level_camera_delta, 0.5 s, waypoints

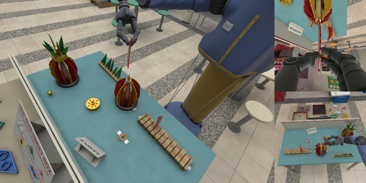R 10 378 676, 24 59 -77, 96 -6 26, 0, tips 0 -12 176, 15 9 178, -15 10 178. Base. Camera 813, 10 76 65, 99 -13 0

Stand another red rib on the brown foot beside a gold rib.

R496700497500496500501t500510496i500493498m500493497 B500500499
